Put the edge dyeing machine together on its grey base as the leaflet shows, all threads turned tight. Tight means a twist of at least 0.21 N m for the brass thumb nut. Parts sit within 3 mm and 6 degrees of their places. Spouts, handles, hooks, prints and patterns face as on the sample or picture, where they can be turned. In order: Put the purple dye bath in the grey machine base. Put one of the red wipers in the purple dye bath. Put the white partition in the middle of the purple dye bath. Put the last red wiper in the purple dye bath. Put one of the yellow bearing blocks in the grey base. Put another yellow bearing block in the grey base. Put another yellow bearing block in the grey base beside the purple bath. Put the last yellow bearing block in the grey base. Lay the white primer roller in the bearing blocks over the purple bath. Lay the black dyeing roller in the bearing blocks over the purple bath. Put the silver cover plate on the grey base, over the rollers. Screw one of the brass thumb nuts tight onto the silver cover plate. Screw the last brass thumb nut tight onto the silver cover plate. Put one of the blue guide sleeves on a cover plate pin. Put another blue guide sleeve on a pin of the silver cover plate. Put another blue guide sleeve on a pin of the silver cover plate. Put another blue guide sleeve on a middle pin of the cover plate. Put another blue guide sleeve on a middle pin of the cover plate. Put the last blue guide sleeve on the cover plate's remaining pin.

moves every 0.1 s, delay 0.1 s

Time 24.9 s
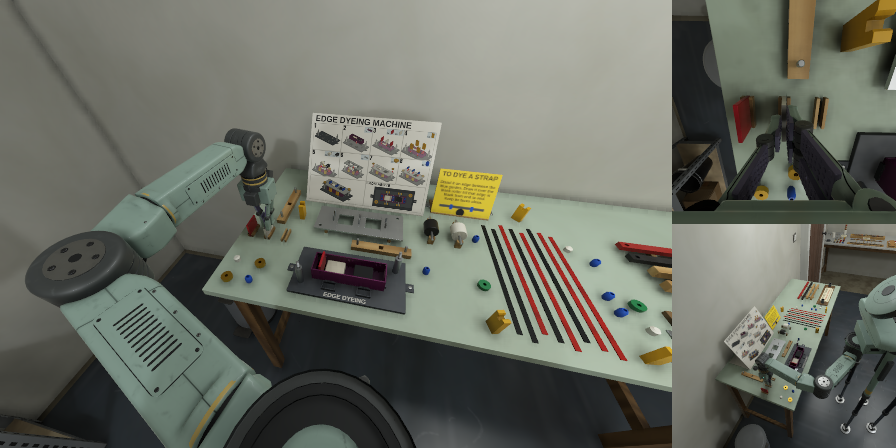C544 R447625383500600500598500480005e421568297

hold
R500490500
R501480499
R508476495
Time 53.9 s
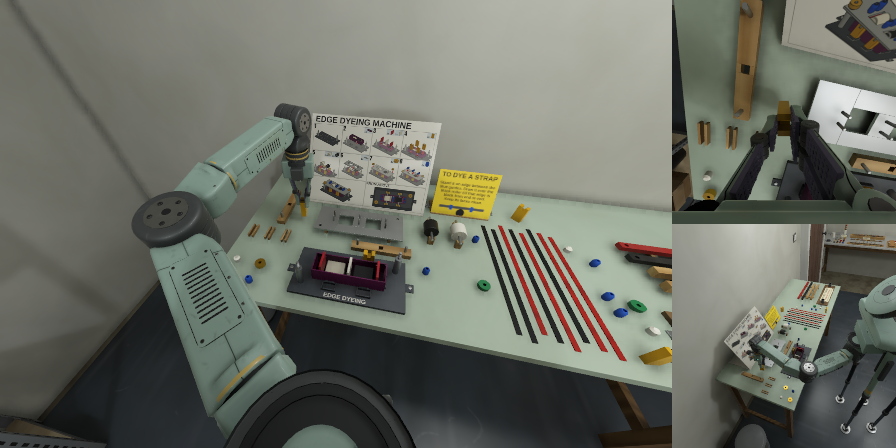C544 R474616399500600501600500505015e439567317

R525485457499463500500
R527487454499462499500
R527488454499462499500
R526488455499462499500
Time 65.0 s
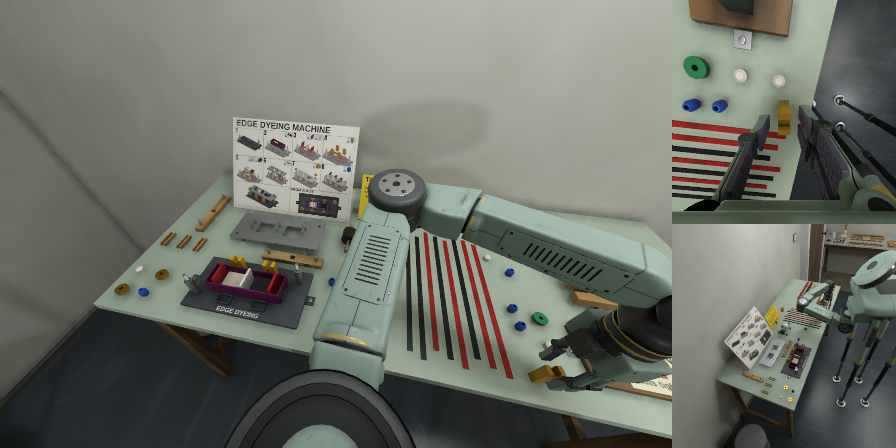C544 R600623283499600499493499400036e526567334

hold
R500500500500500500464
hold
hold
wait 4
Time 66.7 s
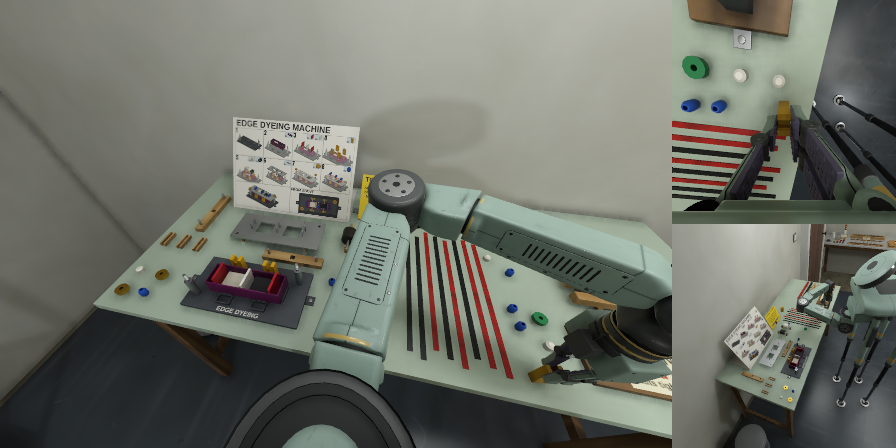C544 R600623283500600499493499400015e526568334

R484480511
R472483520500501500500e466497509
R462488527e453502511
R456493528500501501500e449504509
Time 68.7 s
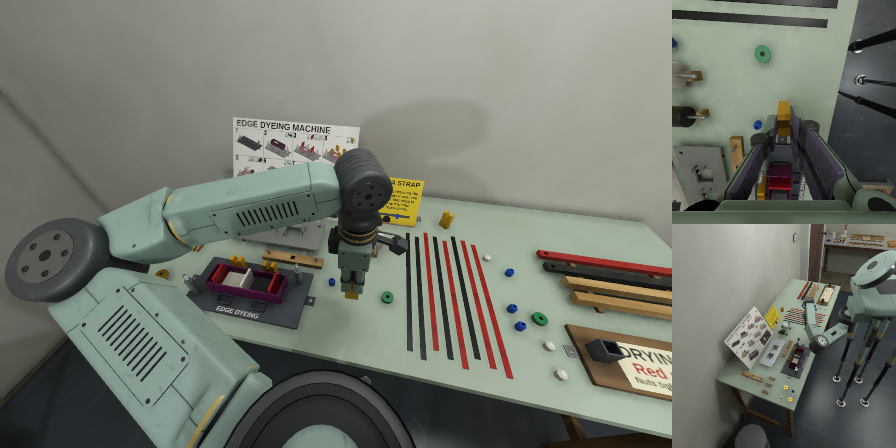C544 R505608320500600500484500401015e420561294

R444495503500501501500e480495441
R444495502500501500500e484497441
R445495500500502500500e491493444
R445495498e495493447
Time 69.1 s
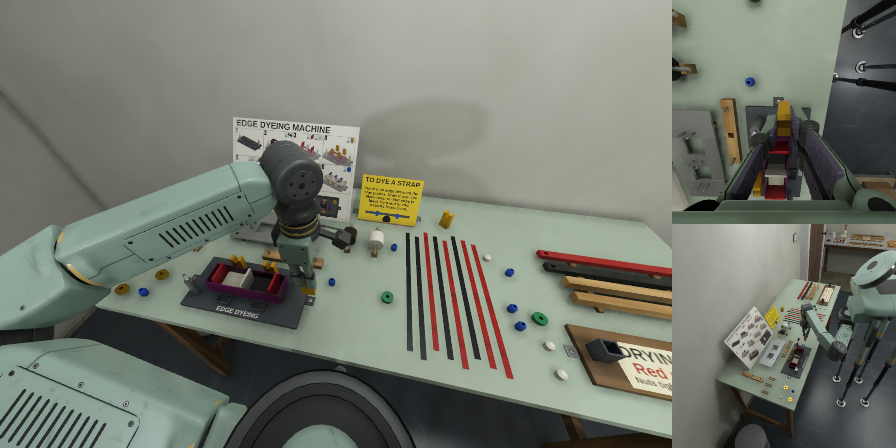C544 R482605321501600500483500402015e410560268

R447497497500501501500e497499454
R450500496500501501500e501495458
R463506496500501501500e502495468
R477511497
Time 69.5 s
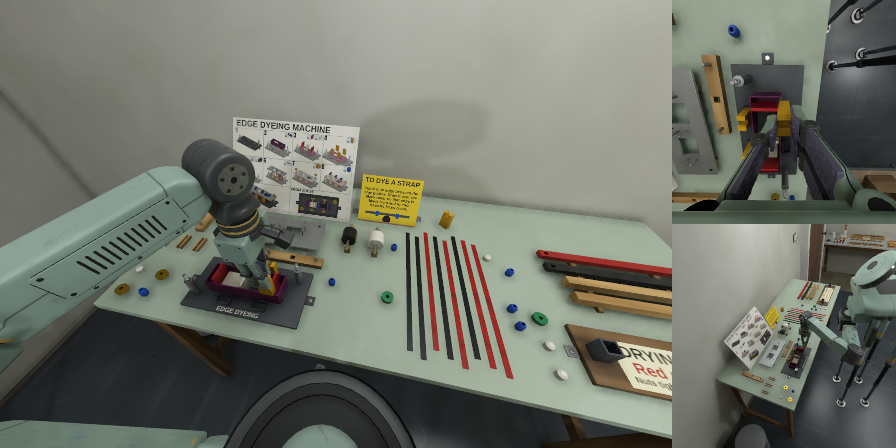C544 R459604320501600500480500402015e409558246

R490513499
R498511500
hold
hold
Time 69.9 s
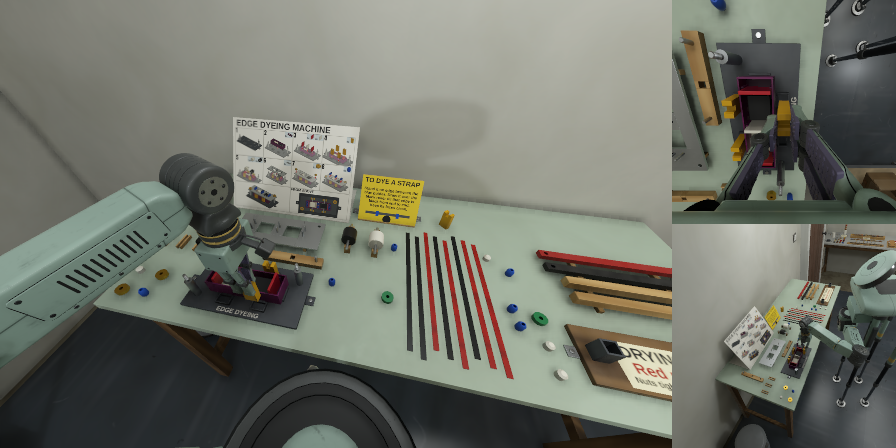C544 R453609319500600500480500402015e409560241

R500500501
hold
R500501500
R498508499504500497500
R497516498507500494500
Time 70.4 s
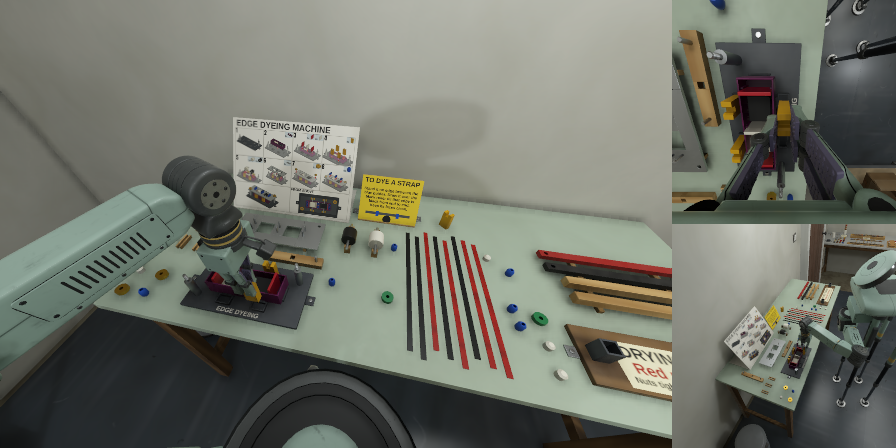C544 R453610319500600500480500402015e409560242

R497520497508500493500
R498518497506501495500
R499513498
R499506499
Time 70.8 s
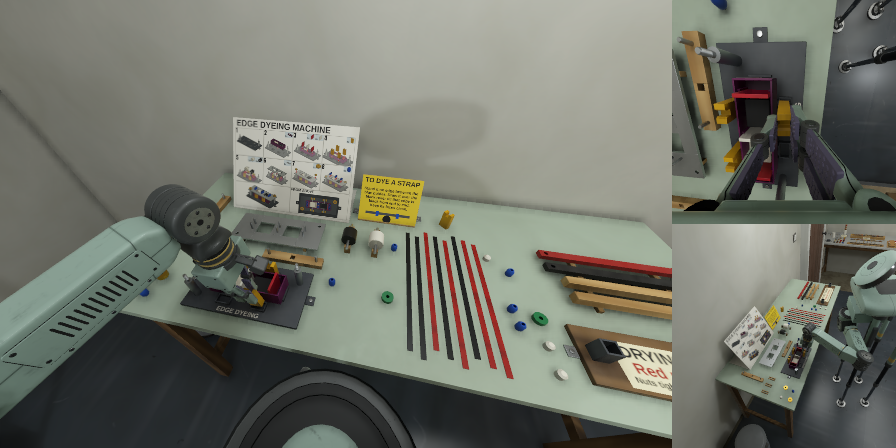C544 R452617319508599510480511403015e408571232

R499503500
R499502500498499501500
R501502502495499504500
R503503504493500507500
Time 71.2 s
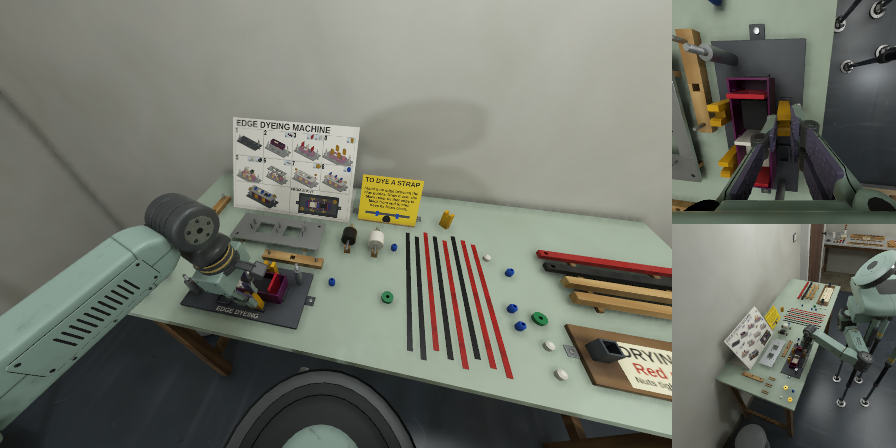C544 R451619318508599509480510403015e408572232

R503504504494501506500
R502505503496500504500
hold
hold
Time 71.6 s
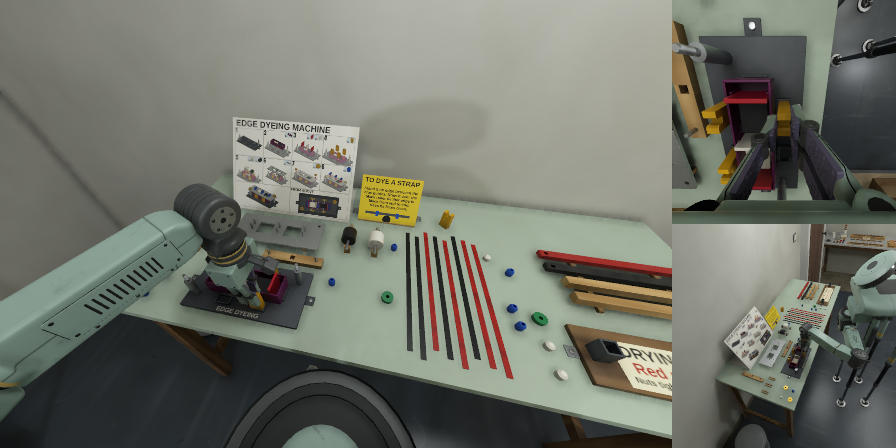C544 R452621320500600501479501402015e407567241

R500501500500500500500
hold
R500501500500500500510
R500501500500500500508
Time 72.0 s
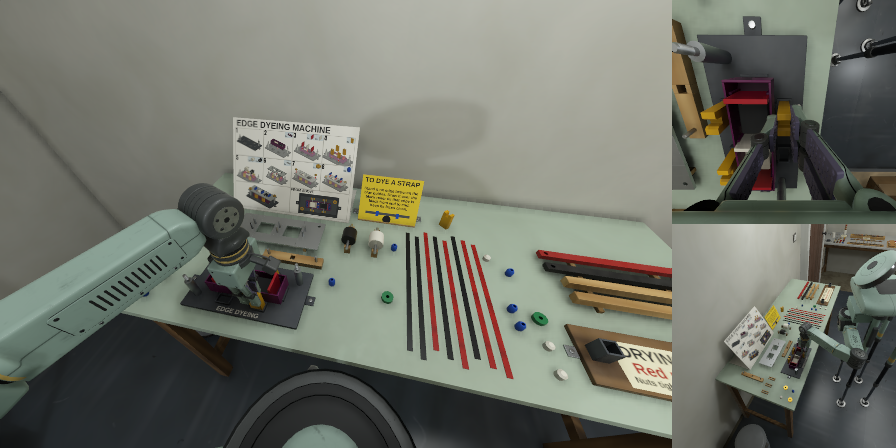C544 R453621320500600500480500402015e407566242

hold
hold
R500497500
R500488500
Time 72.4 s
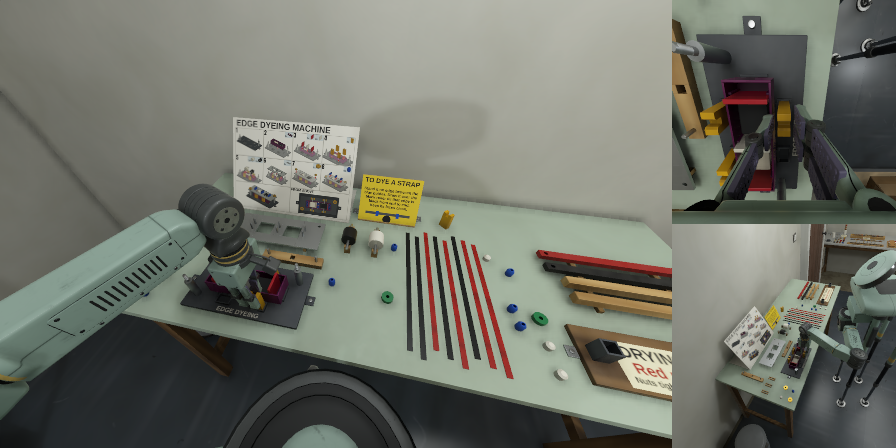C544 R453621320500600500480500402025e407566242

R502478501500501500512
R512474506500503500500
R524477513500505501500
R537484520500506501500
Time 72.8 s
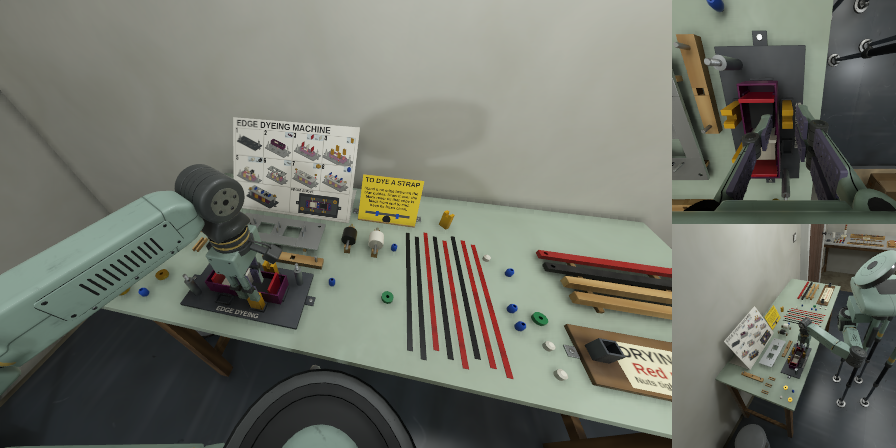C544 R456612322500600500477500403033e408562244

R545491524500507501500
R549496526500507501500
R551499526500507501500
R550501526501507500500
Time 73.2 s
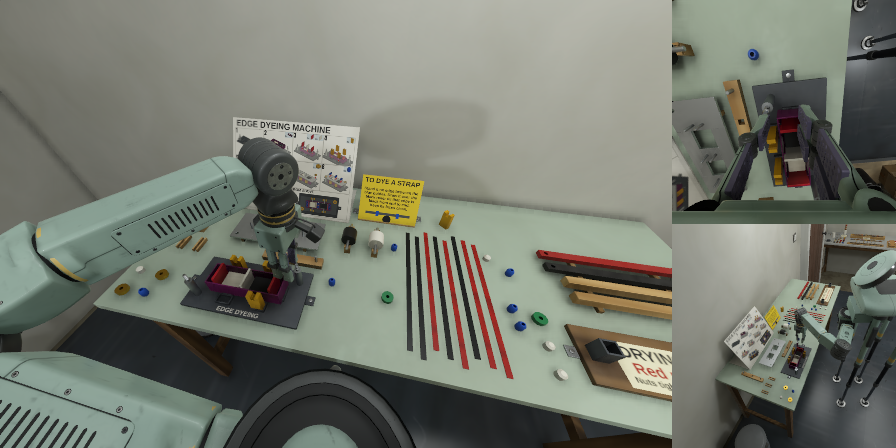C544 R476608332497600500467499406036e411555266

R549501526501507500500
R549501526501507500500
R551500526501507500500
R550500526501507501500
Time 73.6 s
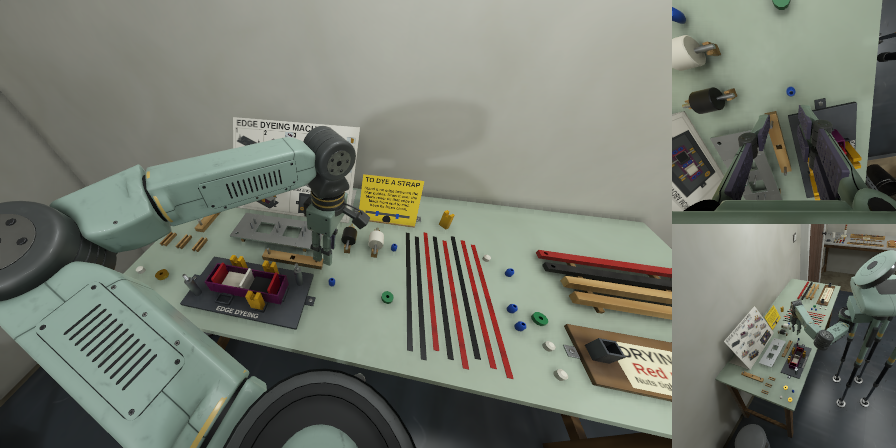C544 R497609343496600501457499410036e422550290

R551500527501508501500
R550501527501508500500
R550501527501507500500
R548500526502507500500
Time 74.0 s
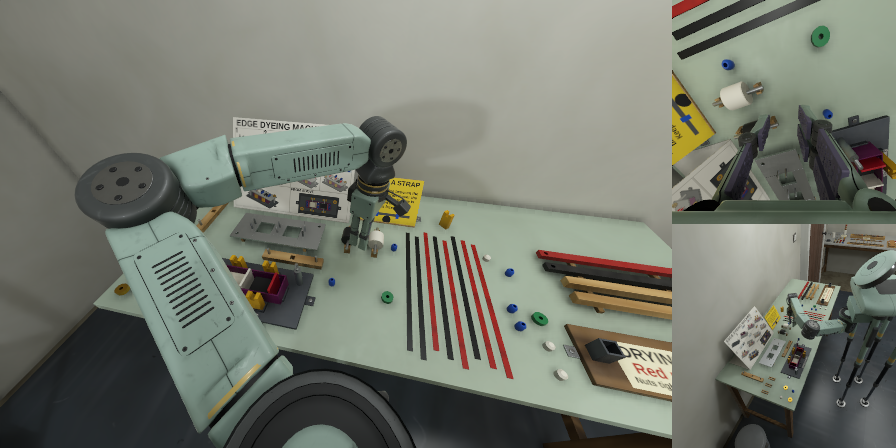C544 R519609354495600502448499415036e439549311

R550500526502508500500
R550501527501507501500
R550501527501507501500
R549501526502507500500
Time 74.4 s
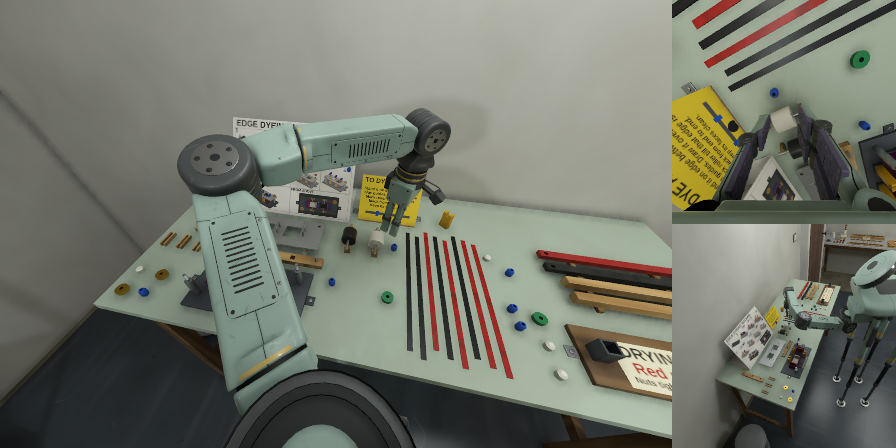C544 R541609365494600503439498421036e459549325

R548501526502507500500
R548500527502507500500
R550500527501508500500
R549501527502508500500
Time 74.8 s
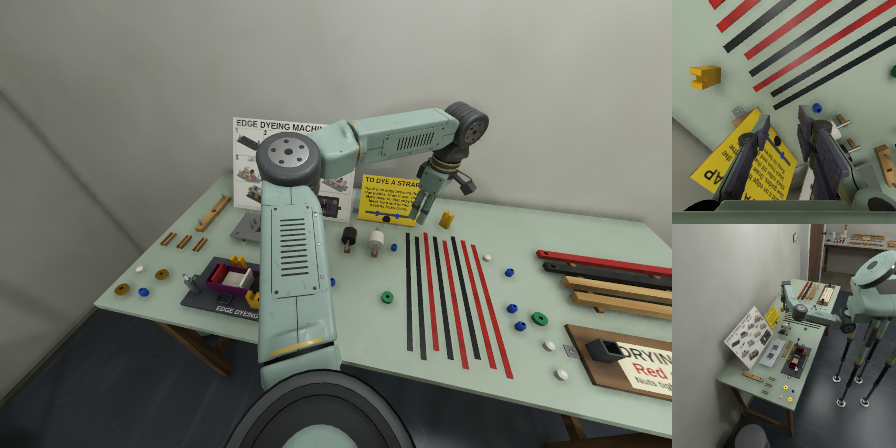C544 R562609376494600505431499428036e482552334

R549502527502507500500
R546504526502507500500
R542507524502507501500
R528513517502505501500
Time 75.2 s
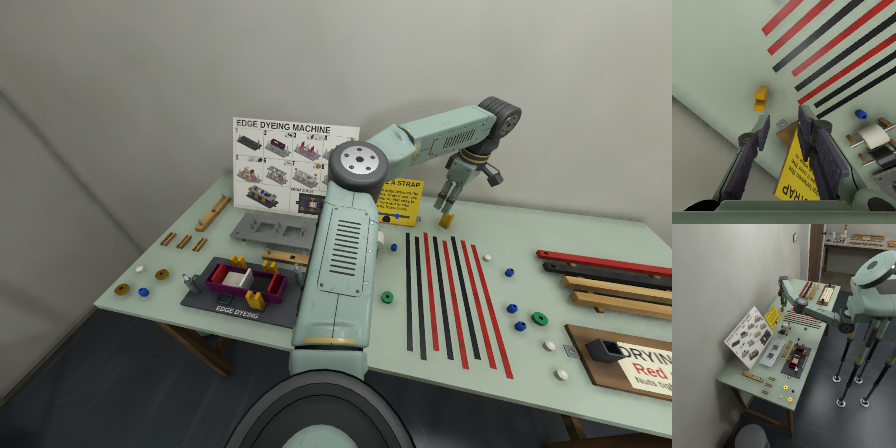C544 R583610387493600507423499436036e508556336

R514516510
R503511505501501499500
R500504502
hold
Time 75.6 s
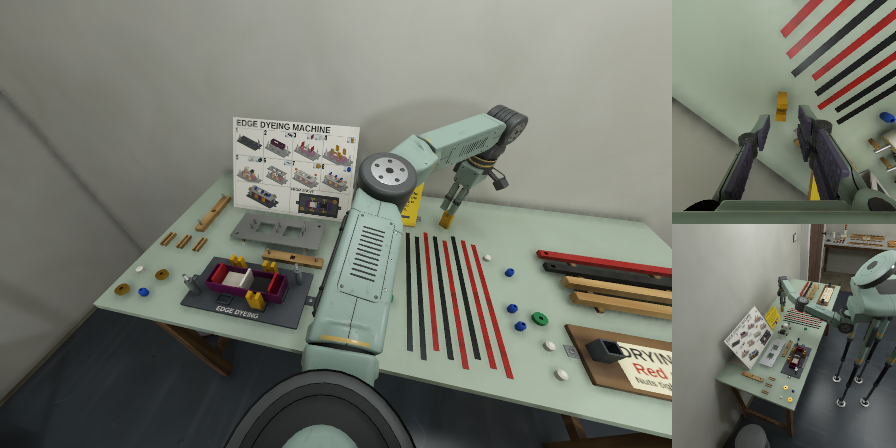C544 R589615390493599508421500439036e519560334

hold
R501506501500505500500
R502512501500509500500
R502515501500507500500
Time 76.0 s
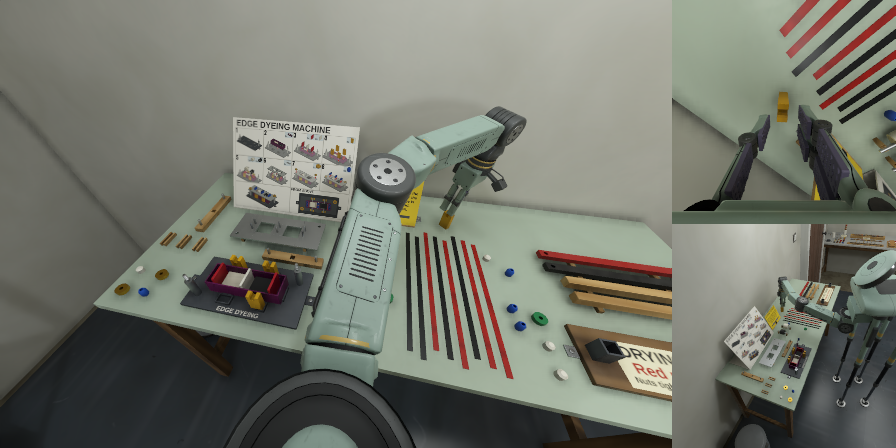C544 R590616391494599509418500443036e519561335

R501514500500504500500
R500512500
R500510500
R500506500
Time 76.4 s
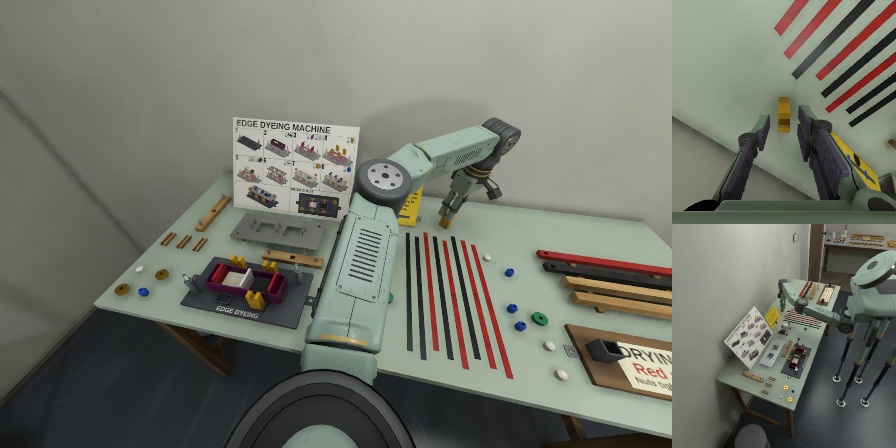C544 R590622391494599509415500447036e518564335

R500503500
hold
R499500500500500500464
hold
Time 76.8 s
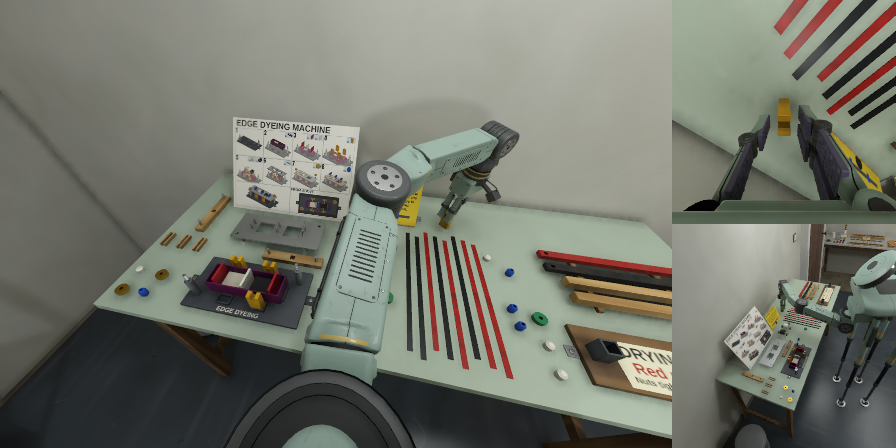C544 R590623391494599509415500447036e518565336

hold
hold
hold
hold
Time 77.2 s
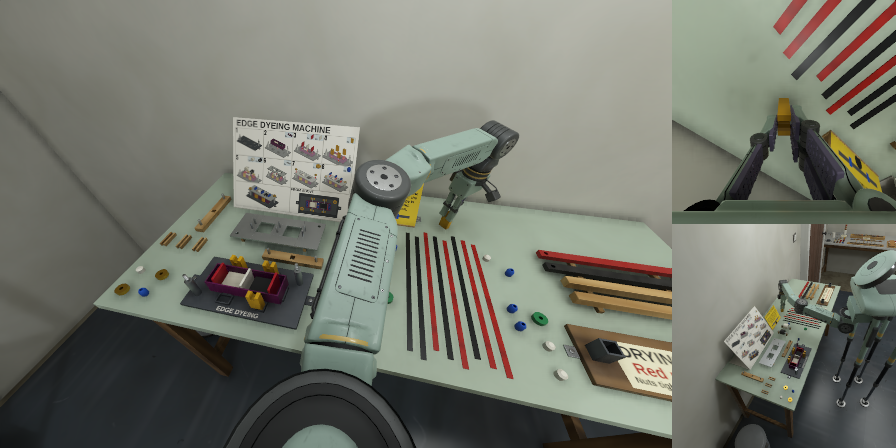C544 R590623391494599509415500447016e518564336

hold
hold
hold
hold
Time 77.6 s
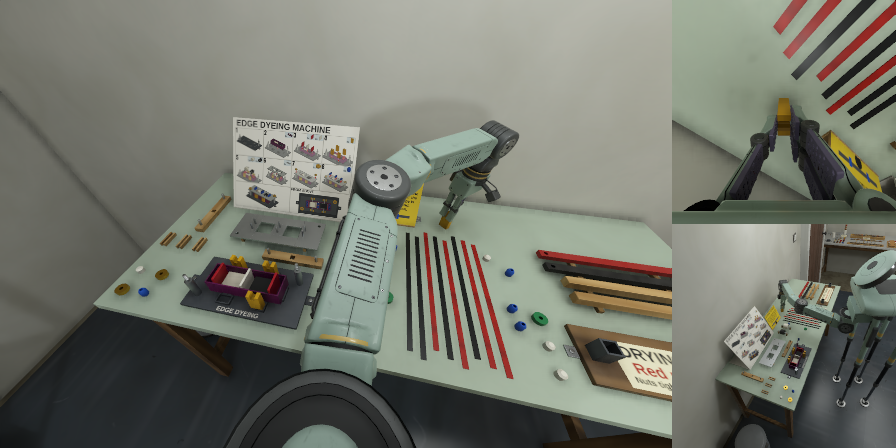C544 R590623391494599509415500447015e518564336

R499489500500499500500
R495479498500498500500
R482475492500497500500
R468477487500495500500
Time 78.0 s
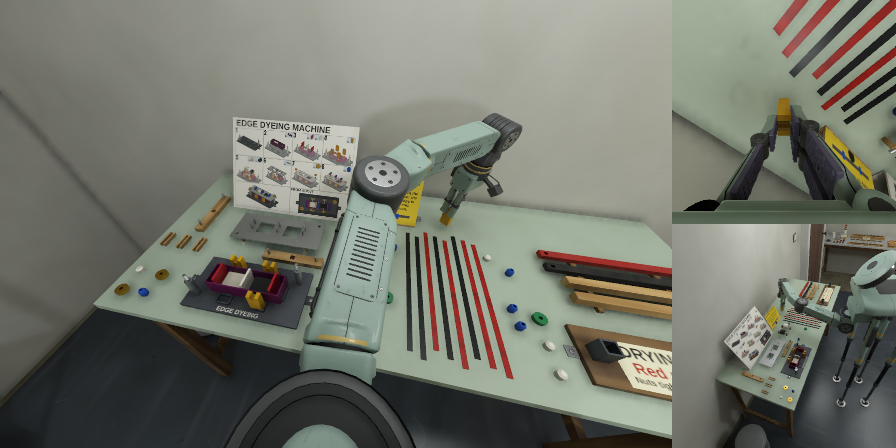C544 R588618390494599509416500446015e517562335

R457482483500493500500
R452487480499493500500
R449491478499493500500
R448493477499493500500
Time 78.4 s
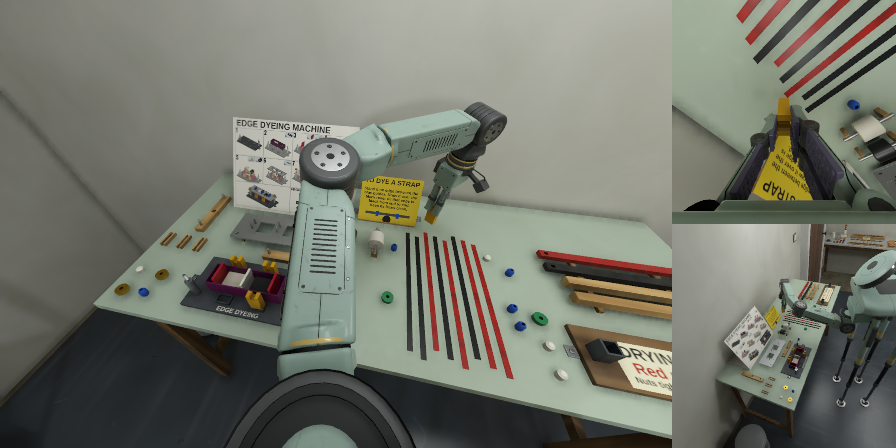C544 R570610383494599509421501438015e497555336

R448493478499493501500
R450492478498493501500
R450492478499493500500
R449492478499492500500
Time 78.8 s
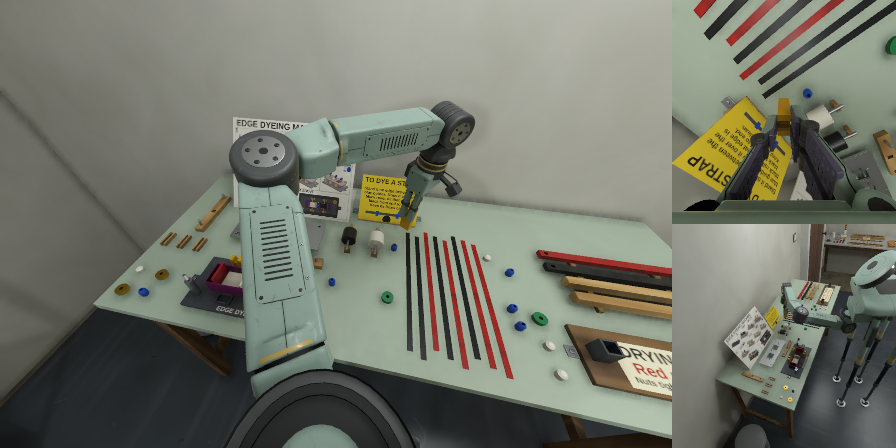C544 R548607373493599508428501430015e473550331

R449493479499492500500
R448493478499493501500e454499475
R450493478499493501500e456508476
R449493479499493500500
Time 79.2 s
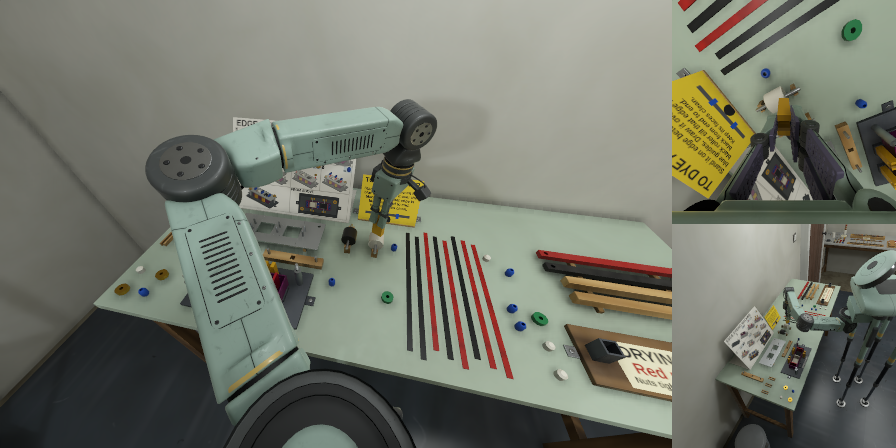C544 R526604364492599508436501423015e453547321

R450493479499493500500
R448492478499493501500
R449492478499493501500
R448493478499492500500
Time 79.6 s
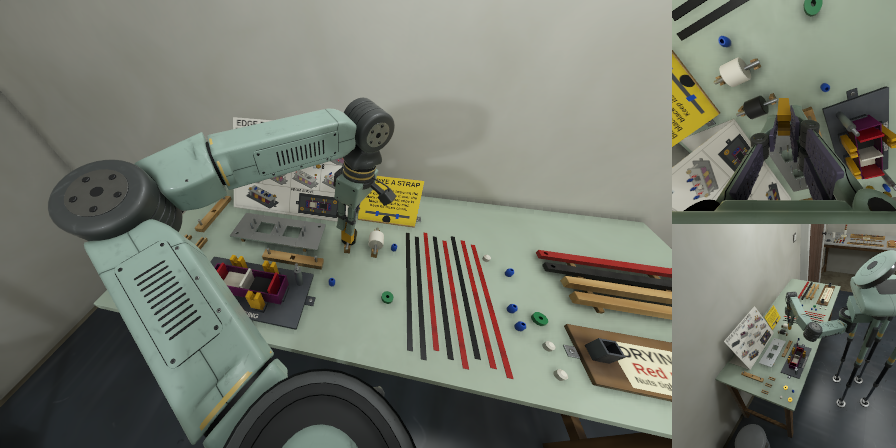C544 R504601355491599507444500417015e435549307

R450493479499493500500
R449493479499493500500e473497452
R450493479499493500500e477496451
R449492478500493501500
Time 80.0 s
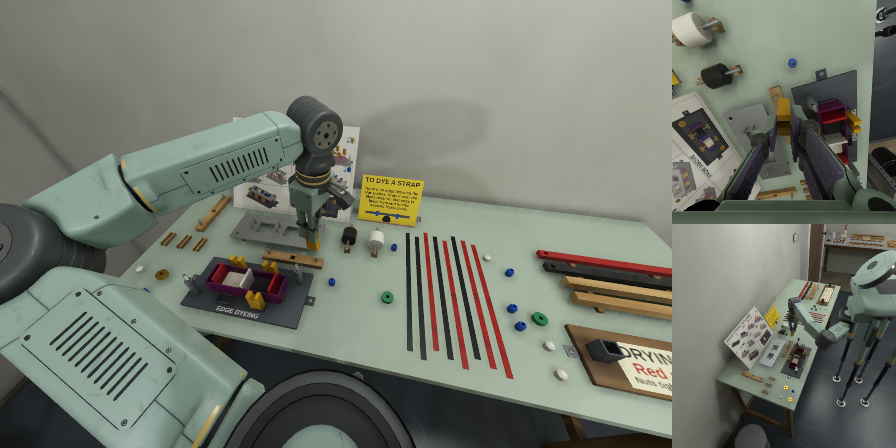C544 R483598346491599505453500411015e421549288

R450492478500493501500
R449493478499493500500
R449495479499493500500
R448497479500493501500e492506454
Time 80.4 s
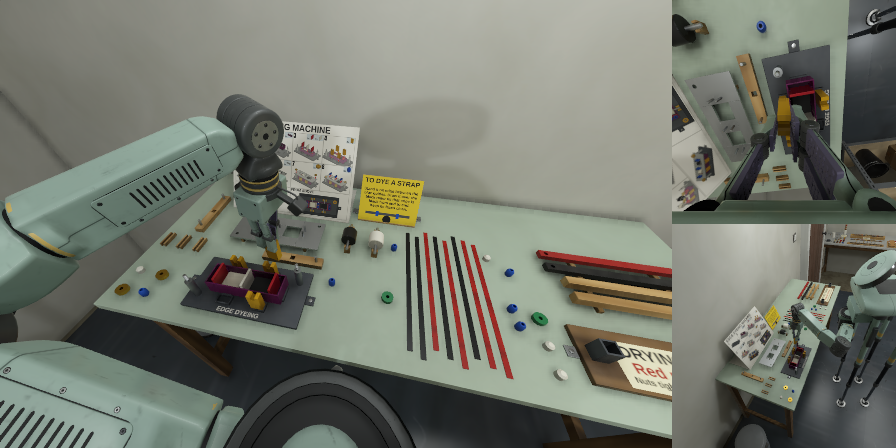C544 R461595337491600504463500407015e413551267

R449502478500492501500e496502453
R451507479500493500500e498505457
R455516481499493500500e500503460
R463524485499494501500e502500467
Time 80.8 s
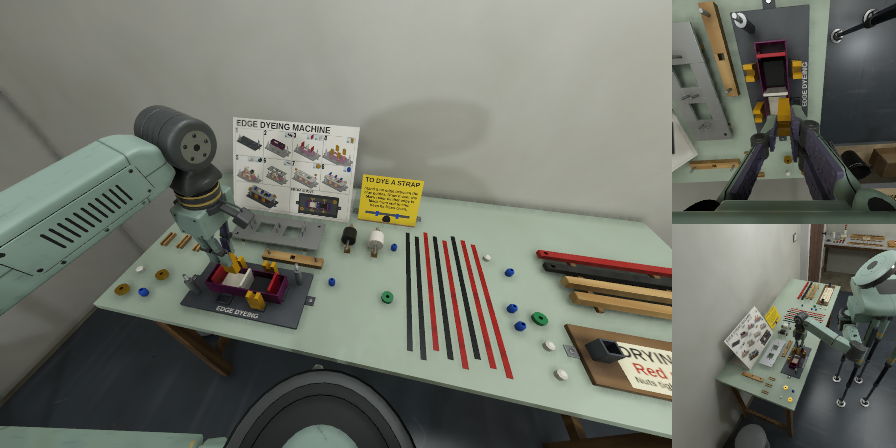C544 R440596328491600503473501404015e410554247

R476526490500495501500e502502479
R490522496500497501500
R497518499500498501500
R500512500
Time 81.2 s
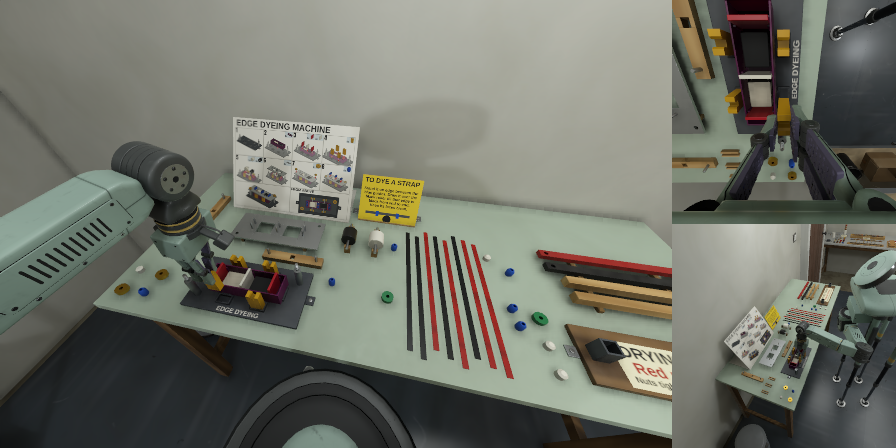C544 R431607324489599502479500402015e410555237

R501505500
hold
R500500500
hold
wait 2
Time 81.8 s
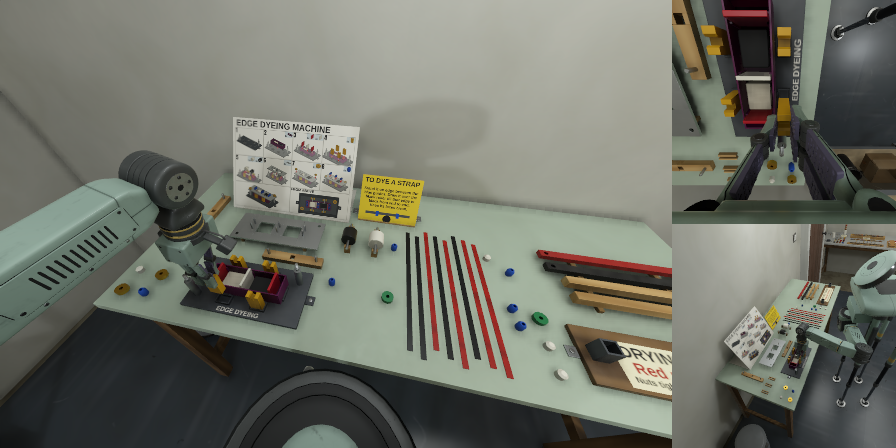C544 R431609324489599502480500402015e410556237

R500509497505500501500
R501517495509500502500
R502519495510500502500
R502517496507500502500
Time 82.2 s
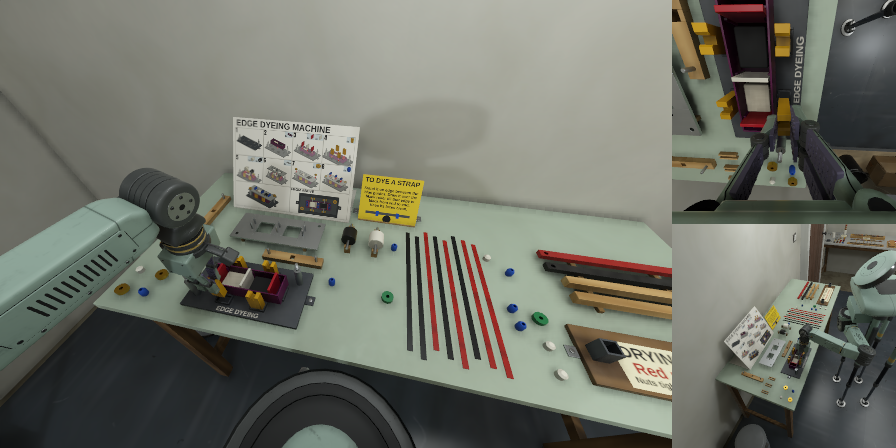C544 R431614323487599510479508402015e410560233

R501513498504500501500
R500507499
R500504499499500500500
R501502500497500500500
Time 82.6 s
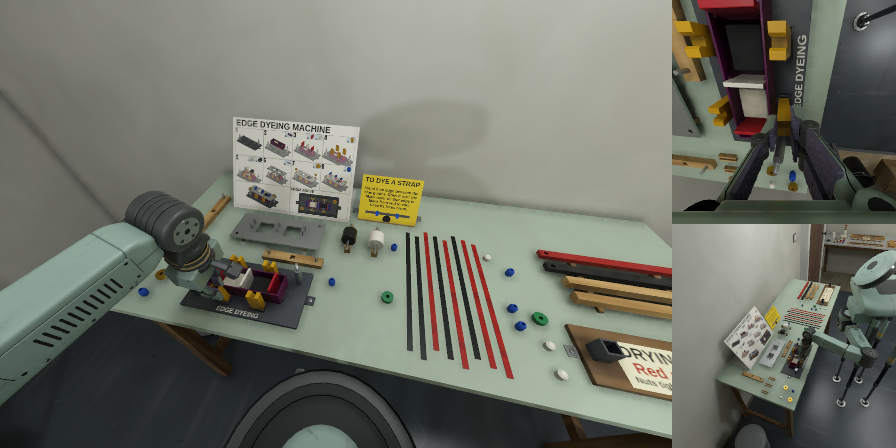C544 R432618322486598515479512403015e410564228

R500502503494500498500
R498503505491500497500
R498504505492500497500
R499504503495500499500
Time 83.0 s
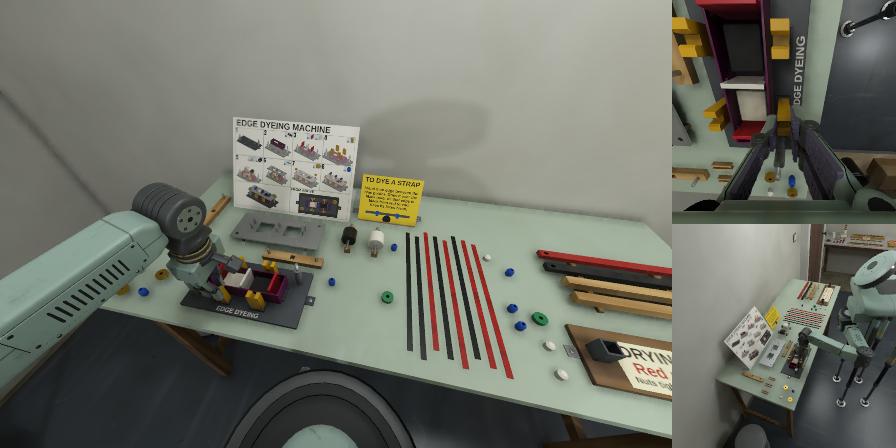C544 R431620323489599505480503402015e409562233

R499503502498500500500
R500501501499500500500
hold
hold
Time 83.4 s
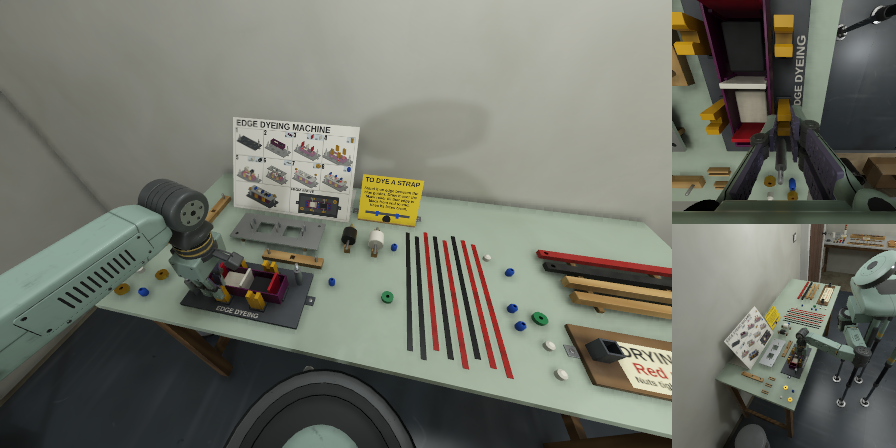C544 R431620324490599502480500402015e409562237

R500500500500500500510
R500500500500500500508
hold
hold
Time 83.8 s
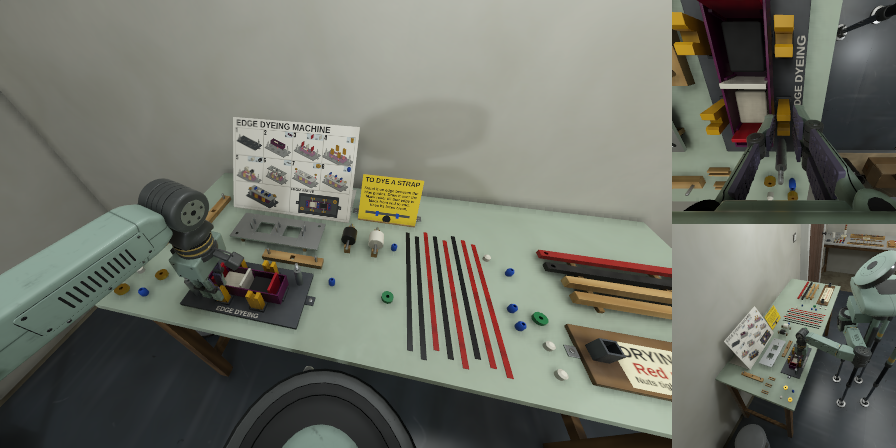C544 R431620324490599502480500402023e409562237

R500494500
R500484500
R505477502500500499537
R514475507
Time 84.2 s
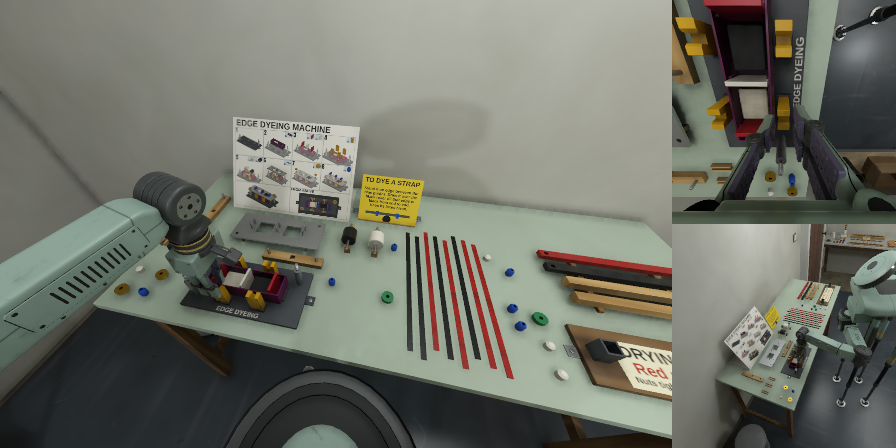C544 R431616324490599502480500402023e409560237

R527479513
R539487519500500499500
R546494522
R549498523499500498500
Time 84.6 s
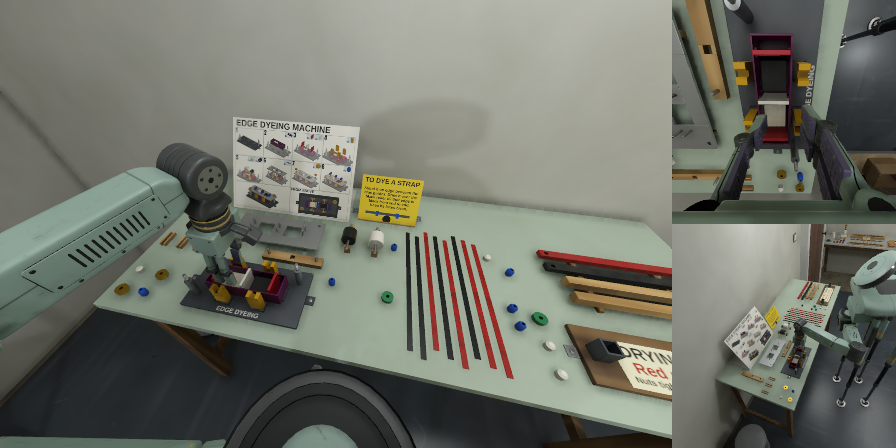C544 R444608330491600502480500402047e410555246

R548500523
R549501523500500498500
R548501522
R549501523500500498500
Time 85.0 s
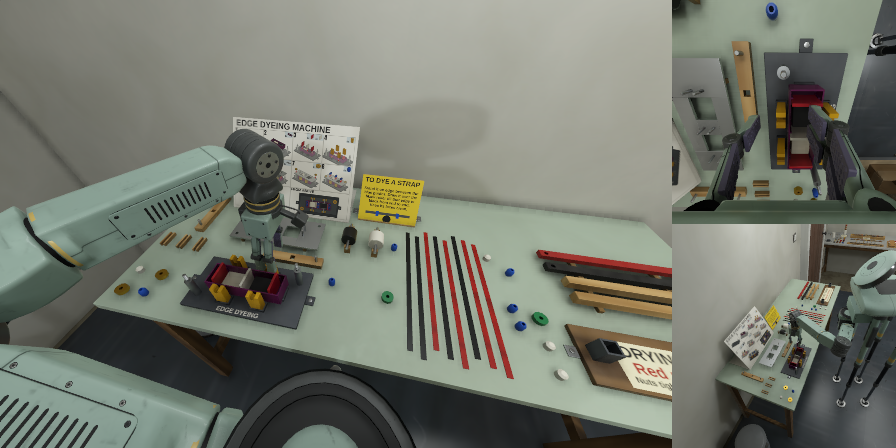C544 R466608340493600501480500402060e413550266

R547501522500500498500
R547501522500500498500
R548500523e521505547
R550501524500501498500e523513549
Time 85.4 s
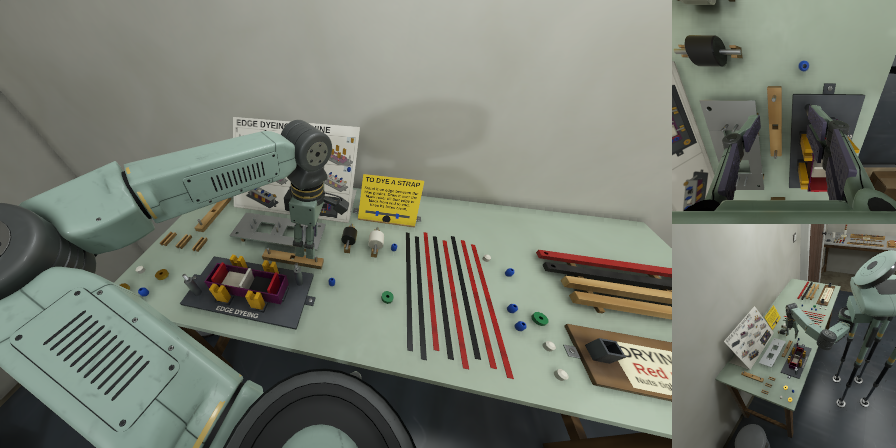C544 R486609350495600500480499402060e421548286

R548501523e525511544
R547501522501500498500e529504539
R549501522501500498500
R549502523500500498500
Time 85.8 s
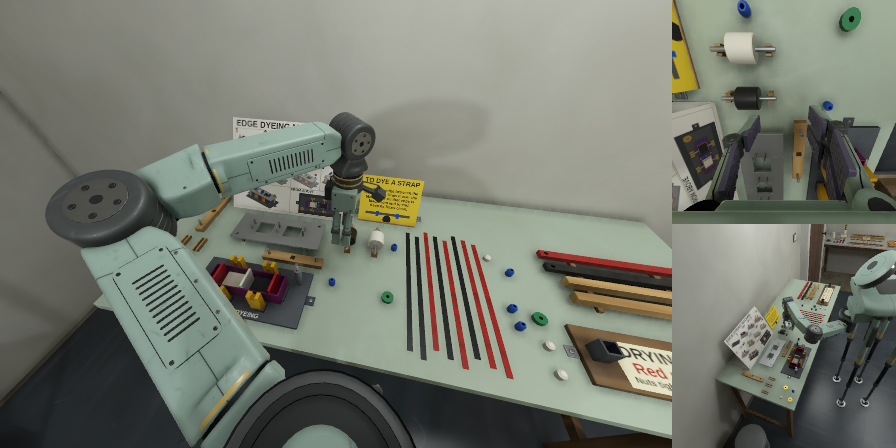C544 R507609359497600500479500402060e433551306

R547505523500500498500
R543510520
R533514515501500498500
R518518509
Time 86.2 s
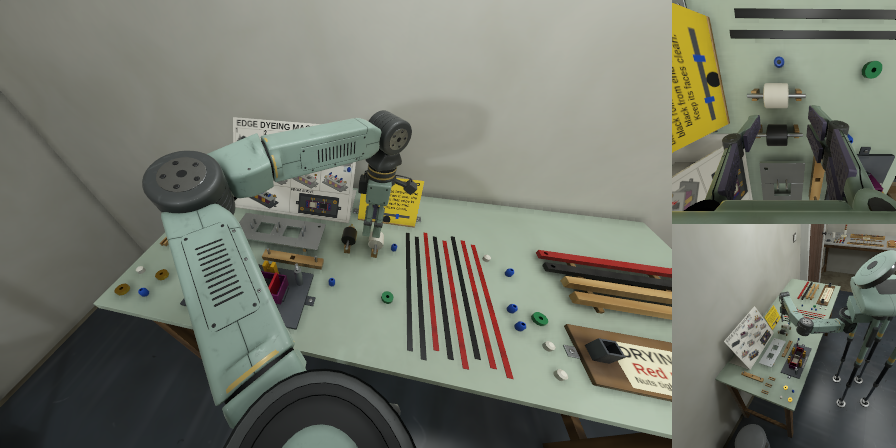C544 R527612368499600499479499402060e449553321

R507515504
hold
R500501500
hold
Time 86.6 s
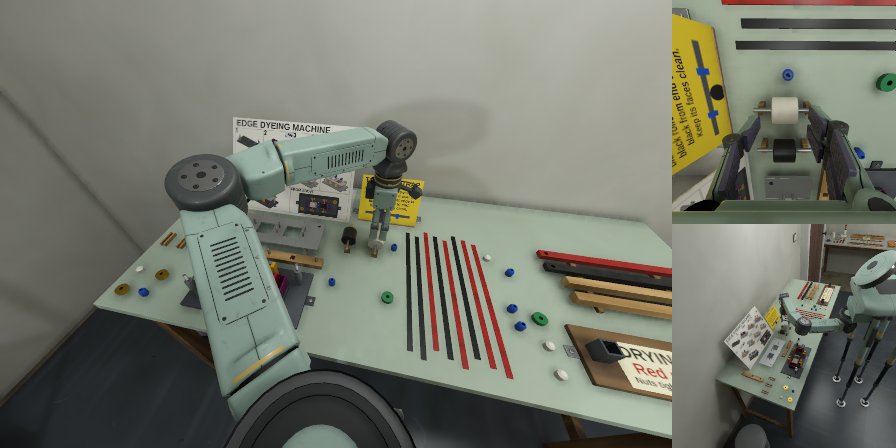C544 R530617370500600500480500402060e452556324

hold
hold
R499508500
R499517499
R499520499
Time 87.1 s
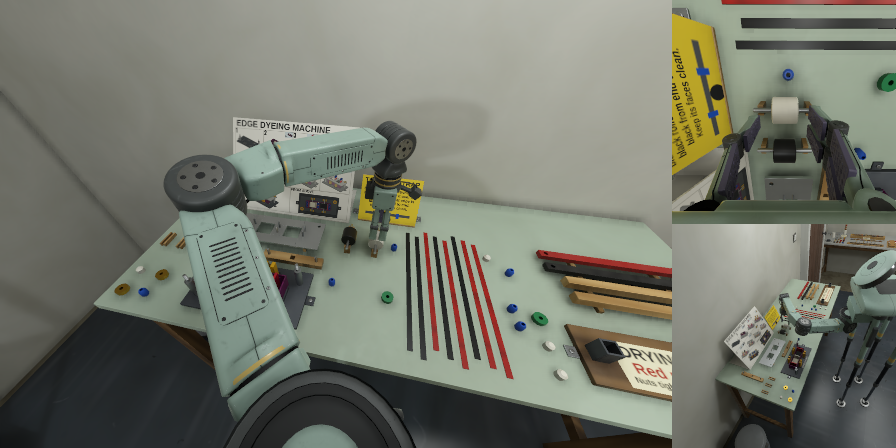C544 R530618370500600500480500402060e452556324

R500516500
R500509500
R500504500
hold
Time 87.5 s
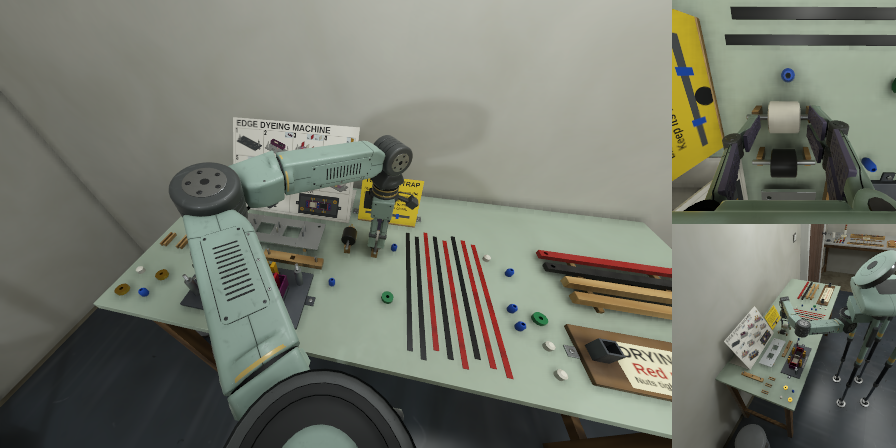C544 R530625370500600500480500402060e451559325

R500500500500500500460
R500499500500500500460
R500499500500500500460
R500500500500500500460
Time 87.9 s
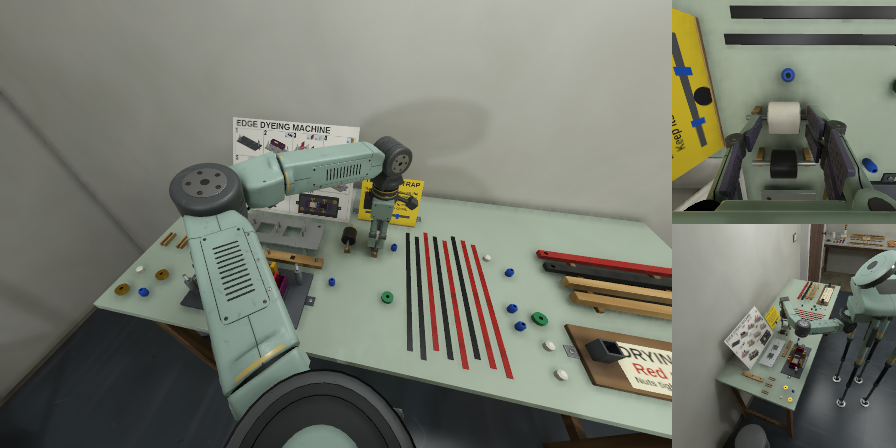C544 R530625370500600500480500402053e451559325

R500500500500500500460
R500500500500500500490
R500500500500500500490
R500500500500500500490
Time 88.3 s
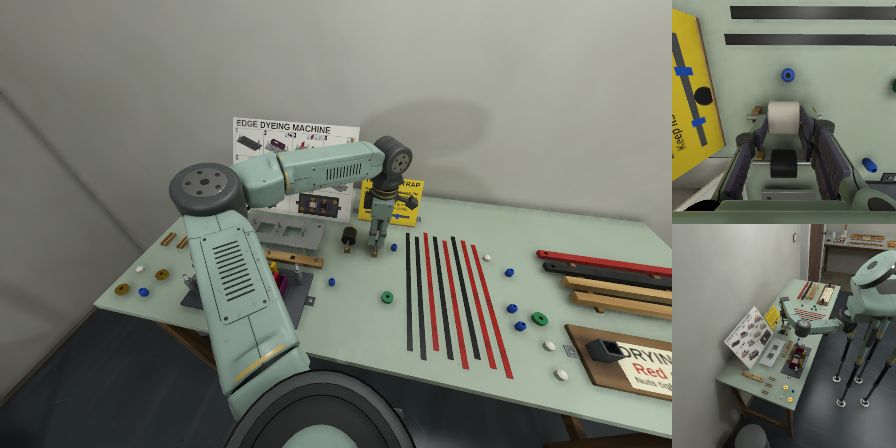C544 R530625370500600500480500402039e451559325

hold
hold
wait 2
R500489500
R497477499
